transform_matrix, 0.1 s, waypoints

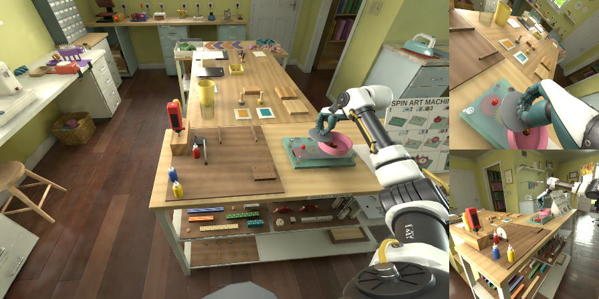R 484 -633 143, 0 0 -100, 99 -16 0, 4, tips 16 38 124, 24 59 125, 7 55 125, -10 43 56, -22 42 51. Base. Head -23 42. Camera 75 -39 617, 67 -28 -69, -39 -92 0
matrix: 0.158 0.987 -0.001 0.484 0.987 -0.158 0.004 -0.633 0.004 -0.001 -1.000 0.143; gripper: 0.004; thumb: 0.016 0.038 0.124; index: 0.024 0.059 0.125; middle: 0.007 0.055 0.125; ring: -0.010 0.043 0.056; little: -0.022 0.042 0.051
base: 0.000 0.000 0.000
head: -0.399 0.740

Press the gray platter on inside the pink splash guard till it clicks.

matrix: 0.159 0.987 -0.004 0.460 0.987 -0.159 0.002 -0.700 0.002 -0.004 -1.000 0.150; gripper: 0.000; thumb: 0.018 0.053 0.119; index: 0.022 0.050 0.121; middle: 0.006 0.050 0.123; little: -0.021 0.042 0.051
base: -0.001 0.001 -0.001
head: -0.395 0.735
